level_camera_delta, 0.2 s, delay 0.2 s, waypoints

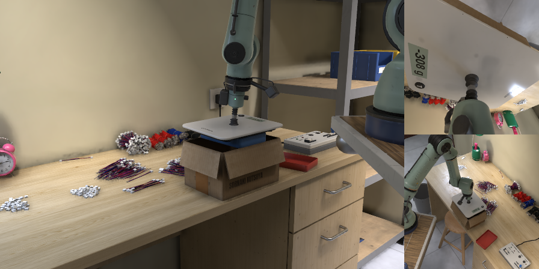R 78 223 992, -10 99 9, -23 7 -97, 0. Camera 382, 0 24 97, 100 1 0

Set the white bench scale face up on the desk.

R499469500501500500500
